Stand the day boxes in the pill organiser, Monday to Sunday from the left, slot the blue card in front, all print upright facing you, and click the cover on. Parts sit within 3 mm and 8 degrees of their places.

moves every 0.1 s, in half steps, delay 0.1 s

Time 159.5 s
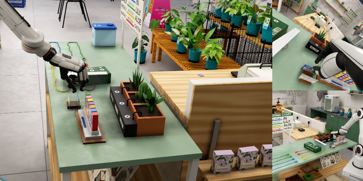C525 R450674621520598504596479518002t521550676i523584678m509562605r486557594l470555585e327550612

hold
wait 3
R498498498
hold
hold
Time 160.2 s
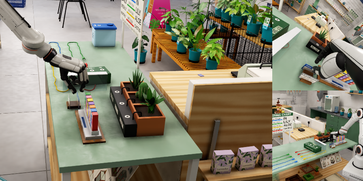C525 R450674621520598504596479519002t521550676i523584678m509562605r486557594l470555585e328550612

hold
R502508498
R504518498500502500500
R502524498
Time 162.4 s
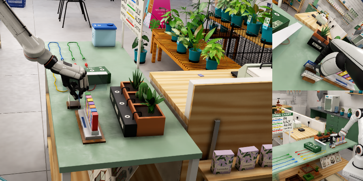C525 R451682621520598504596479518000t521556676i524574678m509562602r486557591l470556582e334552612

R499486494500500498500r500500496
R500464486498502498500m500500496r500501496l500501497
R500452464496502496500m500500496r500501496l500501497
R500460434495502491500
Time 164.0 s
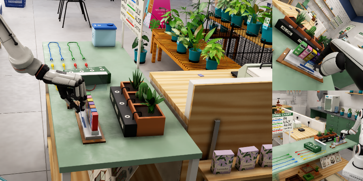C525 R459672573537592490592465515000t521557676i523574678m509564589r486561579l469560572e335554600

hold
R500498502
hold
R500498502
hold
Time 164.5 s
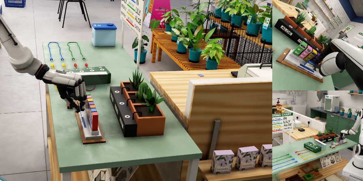C525 R459672574537592489592465515000t521557676i523574678m509564589r486561579l469560572e335554600

R500498502
hold
R498498502
R498500502
R498510500500498496500
R498518500501494492500
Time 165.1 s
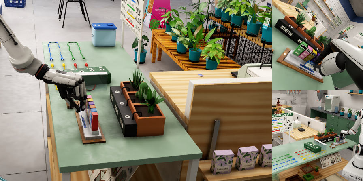C525 R459673574538592489592464515000t521557676i523574678m509564589r486561579l469560572e335554600

R500518498503496492500
R506510499
R504504498
R500500500
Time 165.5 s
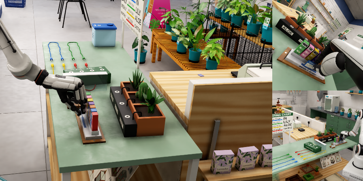C525 R460676574541591491590460517000t521557676i523574678m509564589r486561579l469560572e338556598

hold
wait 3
R498498500
hold
R498498500
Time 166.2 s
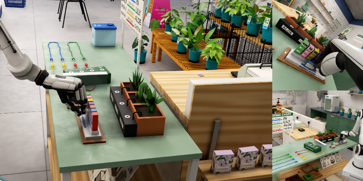C525 R460676574541591491590461517000t521557676i523574678m509564589r486561579l469560572e338556598

hold
hold
R502498502
R504500502
R504500504
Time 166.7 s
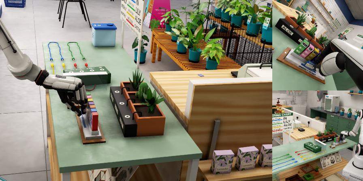C525 R460676574541591491590460517000t521557676i523574678m509564589r486561579l469560572e339556597

R504500504
R501500506498500504500
R497502508497500508500
hold
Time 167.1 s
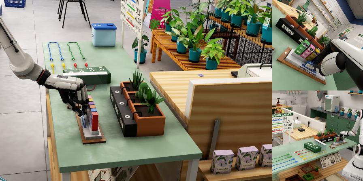C525 R461677574539591491591463517000t521557676i523574678m509564589r486561579l469560572e339556598

hold
hold
R496498504504502500500
R495500505508504501500
R498502500512502501500
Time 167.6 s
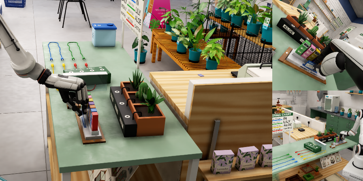C525 R460677575538592491592464516000t521557676i523574678m509564589r486561579l469560572e339556598

R503504494516500504500
R505504491517498506500
R503504488517496506500
R501502492
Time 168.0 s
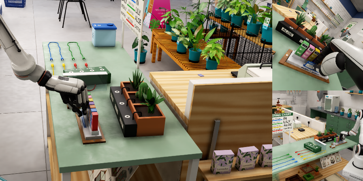C525 R461678574534594503593466512000t521557676i523574678m509564589r486561579l469560572e341558595

R498500496502500502500
R498498500
R500498502498500500500
hold
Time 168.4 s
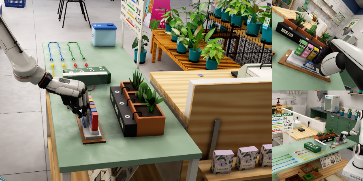C525 R461679574533594505594467512000t521557676i523574678m509564589r486561579l469560572e342558594

hold
R498498500t501497499i500499500l502500500
Rt501498499i500499500
Rt502498499i500499500
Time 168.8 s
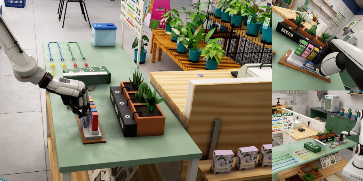C525 R461679574533594505594467512000t521556676i523574678m509564589r486561579l469560572e342558594

Rt502496500i500499500
Rt501494500
Rt499492501
Rt498496501i500499499
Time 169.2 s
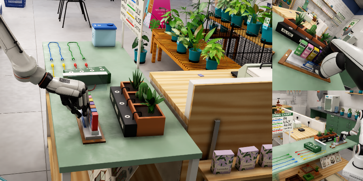C525 R461679574533594505594467512000t523551676i523575679m509564589r486561579l470560572e342558594

hold
Rt498501500
Rt499501500
hold
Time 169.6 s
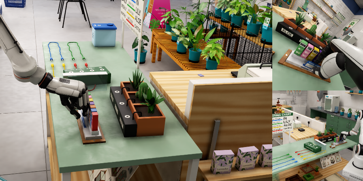C525 R461679574533594505594467512001t521547676i523575678m509564589r486561579l470560572e342558594

hold
R496470504490502497500
R493444505483502494500
R492428513473500493500
R494430519464500496500
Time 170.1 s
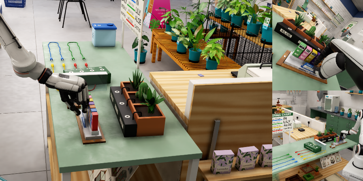C525 R461673574535594498593465513000t521548676i523574678m509564589r486561579l470560572e337555597

R494424530462498500500t500499500
R492430533464496502500
R495456524478496501500
R497486510
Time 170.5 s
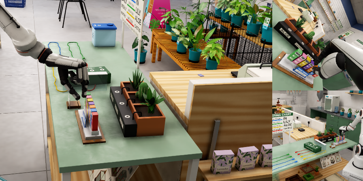C525 R460657578537589474592468524000t521547676i523574678m509564589r486561579l470560572e325550607

hold
R500500500500500500500
hold
hold
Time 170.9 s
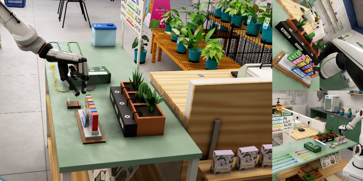C525 R459655579537588471592470525001t521547676i523574678m509564589r486561579l470560572e323549608

R497470526485494504500t501503500i499510500m500498512r500496510l500497508
R494440554469490506500t501497500i499513500
R491430573463488508500t501491500i498519500
R490444583466486512500t500485500i498517500m500500503r500500503l500499502
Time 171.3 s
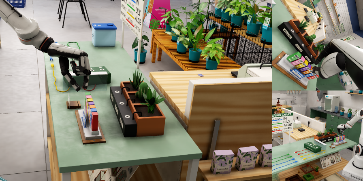C525 R459649584536586463591475532002t521548676i523581678m509562598r486558587l470557578e319548610

R492454588468484514500t500485500i499517500m500500503r500500503l500500502
R491462590470482519500m499500503l500500502
R493470590475480521500m499500503r500500503l500500502
R493474590479478524500m500500502r500500502l500500502
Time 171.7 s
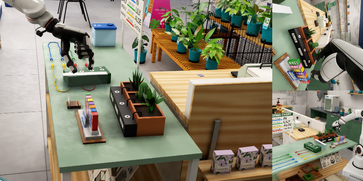C525 R457637601533578446588494546029t521531676i522602678m509562603r486557591l469556581e312547614

R494480588483476524500l501500502
R494482584487476527500
R495486580491476527500l501499501
R495488576495474528500l500499501
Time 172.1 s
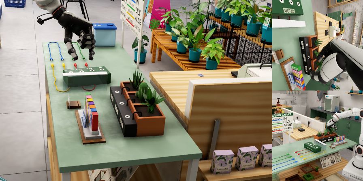C525 R455632620529575440578517560032t521530676i522604678m509561605r486557593l470556584e316548616

R496492572497472526500
R496494570501470526500
R494500564503470527500
R497504560505472525500
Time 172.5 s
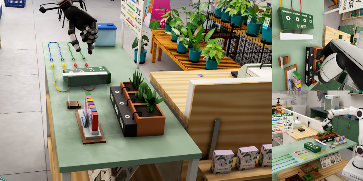C525 R454630637527577443558534574032t521530676i522604678m509561605r486557593l469555584e323549620

R497510556507472523500
R498514552507472523500
R497522546509472523500
R497528544511470523500
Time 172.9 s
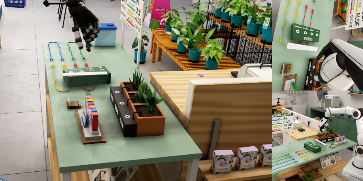C525 R453633650525583451534540585032t521529676i522604678m509561605r486557593l469555584e332552623

R500534536513472524500
R500538530516474522500
R501544522518474522500
R502546516519476522500
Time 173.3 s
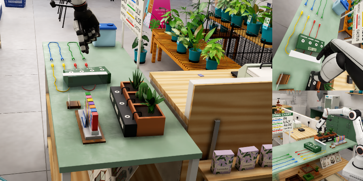C525 R452640660520591463507536593032t521529676i522604678m509561605r486557593l469555584e343557625

R503550510524476521500
R502552504526478519500
R502554498528480517500
R502554496528484517500
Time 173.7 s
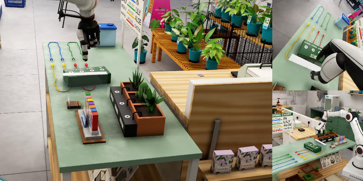C525 R452651665511598481483520596032t521530676i522604678m509561605r486557593l469555584e355565625

R503552494522488515500
R503546494517492512500
R500528496
hold
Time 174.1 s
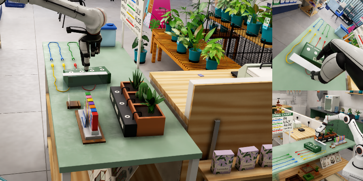C525 R452662665501600499472501596032t521530676i522604678m509561605r486557593l469555584e366574622

hold
hold
R496512498500500500500
R496524498
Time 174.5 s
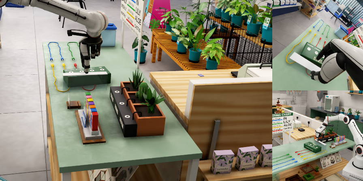C525 R452663665500600500472500596032t521530676i522604678m509561605r486557593l469555584e367575622

R496532498
R496532498
R498528498
R498522500
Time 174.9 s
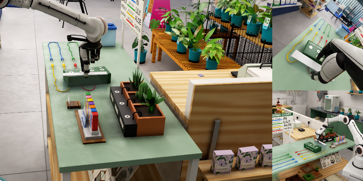C525 R452670665500600499472500596032t521530676i522604678m509561605r486557593l469555584e368576622

R498512500
hold
hold
hold
hold
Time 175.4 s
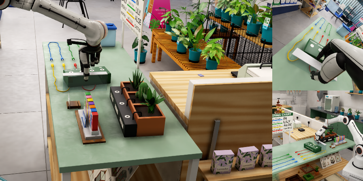C525 R452673665500600500472500596032t521530676i522604678m509561605r486557593l469555584e369577622

Rt500505500i500496500
hold
Ri500496500
Rt500504500i500496500
Ri500496500
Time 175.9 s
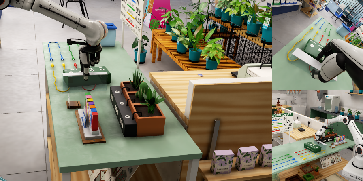C525 R452673665500600500472500596025t521534676i522600678m509561605r486557593l469555584e369577622

Rt500503500i500496500
Rt500504500i500496500
Ri500496500
Rt500504500i500496500
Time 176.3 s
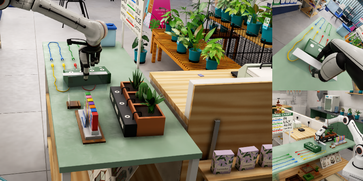C525 R452673665500600500472500596019t522538677i522595678m509561605r486557593l469555584e369577622

Rt500504500i500496500
Rt499499500i499499500
Rt500508498i500492498m500500499r500500499l501500499
Rt501518495i502482495m500500496r500500496l501501496
Rt503526492i504475492m500500495
Rm500500495r500500496l501501496
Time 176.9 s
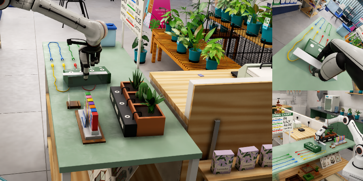C525 R452673665500600500472500596014t521541676i522592678m509561603r486557592l470556583e369577622

Rt503526492i504475492m500500495r500500496l501501497
Rm500500496r500500496l501501497
Rm500500496r499501496l500501497
Rm500500496r499501496l500501497
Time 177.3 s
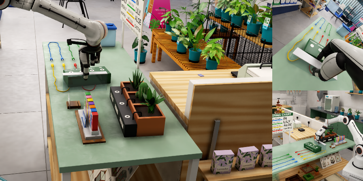C525 R452673665500600500472500596013t522542676i522591678m509562597r486557587l470557578e369577622

R498484500500502500500
R498458498500508500500m500500496r500501496l500501497
R499436490500518498500
R503426478500528498500m500501497r500501497l500501497
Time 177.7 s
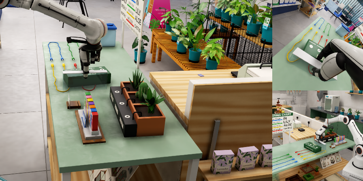C525 R452670664500600500474500597013t521542676i522591678m510562593r486558583l469558575e367575622

R504428464502534500500m500502498r500502498
R508436453502534500500
R509446443500534500500
R510452435500536500500
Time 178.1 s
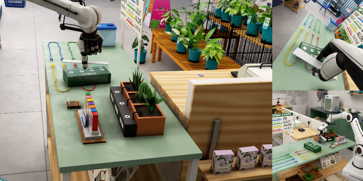C525 R453655657500600500498500600014t521542676i522591678m510564589r486560580l469559572e359567617

R512458431500536500500
R512464429500534498500
R513468427498534498500
R511472425498536500500
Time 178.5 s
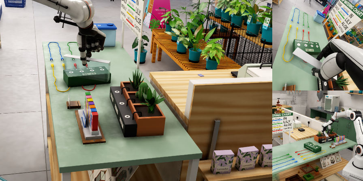C525 R456646642500600501525499597014t521542676i522591678m510564589r486560580l469559572e352562612

R513474423498536500500
R513478423498534498500
R513480423498534498500
R511482425498536498500
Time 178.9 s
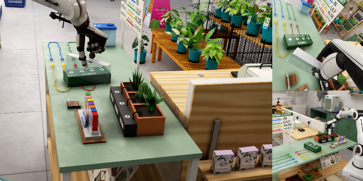C525 R460640625500600501550499586014t521542676i522591678m510564589r486560580l469559572e346559608

R513480423498536498500
R513480423498534500500
R513484423498534500500
R513484423498536498500
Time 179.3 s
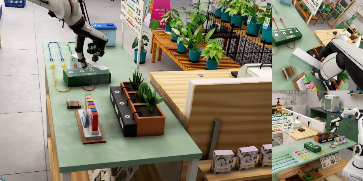C525 R463637608501600501572499570014t521542676i522591678m510564589r486560580l469559572e343557604

R513484421498536498500
R513486423498534498500
R515492423498534498500
R515494425498534500500
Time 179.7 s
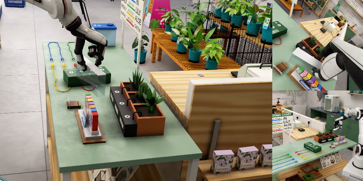C525 R467634591501600501588498548014t521542676i522591678m510564589r486560580l469559572e342557601

R510506437496530500500
R504522462496520498500
R502524482498510498500
R500512496498504500500
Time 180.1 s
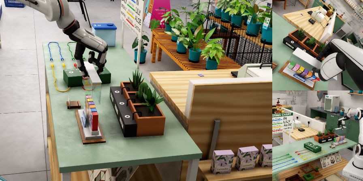C525 R469636577501600501596498528014t521542676i522591678m510564589r486560580l469559572e342557599

hold
hold
hold
R496504502498500498500
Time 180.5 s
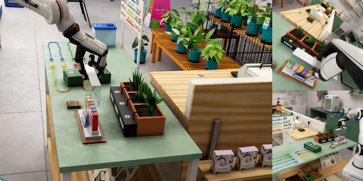C525 R470638577501600500597499526014t521542676i522591678m510564589r486560580l469559572e342558599

R496510504
R496522504500498496500
R498530504
R498526502
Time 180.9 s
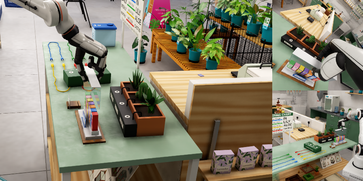C525 R470640577503600500596497526014t521542676i522591678m510564589r486560580l469559572e342557599

R498516502
R496514502
R496516502
R498510500
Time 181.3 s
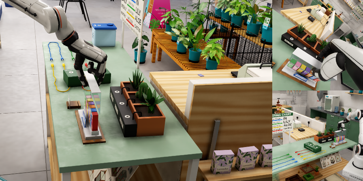C525 R470646577503600500596497526014t521542676i522591678m510564589r486560580l469559572e343558599

hold
hold
hold
hold
hold
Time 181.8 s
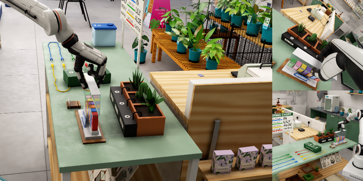C525 R470647577503600500596497526014t521542676i522591678m510564589r486560580l469559572e343558598

R498512504
R498526504
R498532504498500498500
R498532504
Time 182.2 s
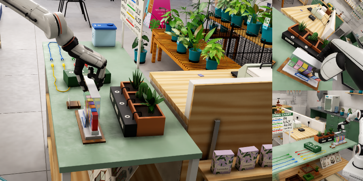C525 R470651577504600500596497527014t521542676i522591678m510564589r486560580l469559572e344558598

R495532505496500498500
R495530505494500499500
R495526505494500499500
R495520505
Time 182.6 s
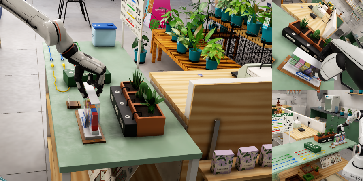C525 R469658578504600497596497527014t521542676i522591678m510564589r486560580l469559572e344559598

R496510504498500498500
hold
hold
hold
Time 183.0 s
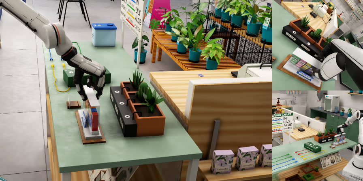C525 R469661578505600496596496527014t521542676i522591678m510564589r486560580l469559572e345559599

R496502502
R496506502
R496506500
R498504500
hold
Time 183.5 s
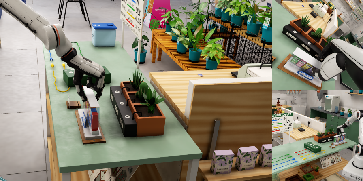C525 R469662578505600496596496527014t522542676i522591678m510564589r486560580l469559572e345559599

R500498502
R502498502
R502500502
hold
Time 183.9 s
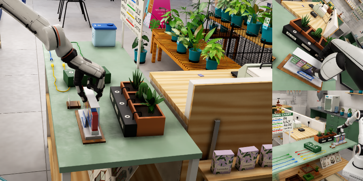C525 R469663578505600496596496527014t522542676i522591678m510564589r486560580l469559572e345559599

R500498502
R498500502
R496502500
hold
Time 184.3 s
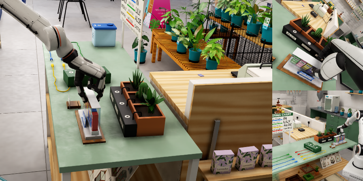C525 R470663579505600496596496527014t521542676i522591678m510564589r486560580l469559572e346559599

R496498500
hold
hold
R498500500
